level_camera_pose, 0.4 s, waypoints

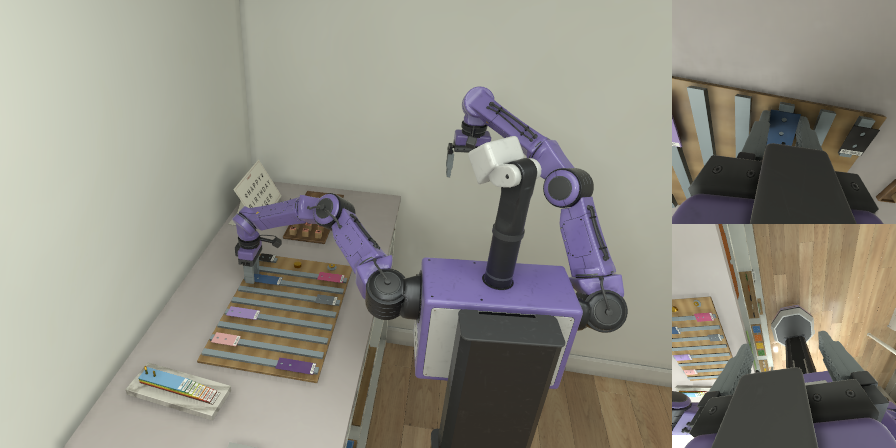R 386 729 1431, 0 100 0, 100 0 -9, 94. L -261 1120 1447, 0 100 0, 20 0 98, 39. Base. Camera 1998, 1 54 84, 100 -1 0
R596682608500600500600500491094 L435780612500600500520500598039 B500500500

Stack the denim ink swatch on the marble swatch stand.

L434772610500600500521500598034
